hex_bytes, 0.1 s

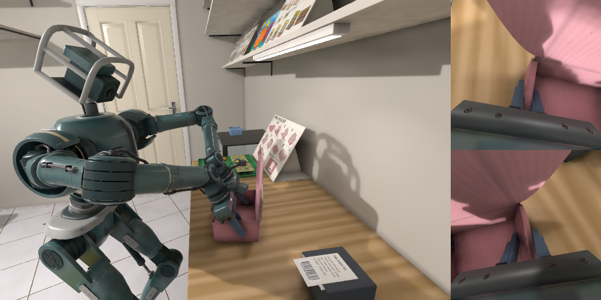R 29 457 608, 47 88 -3, -10 2 -99, 28. L 61 475 811, 58 81 -5, -9 0 -100, 9. Base. Camera 500, -1 30 95, 100 5 0

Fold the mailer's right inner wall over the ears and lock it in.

810810820801882803C69800800800800800800F18800800800
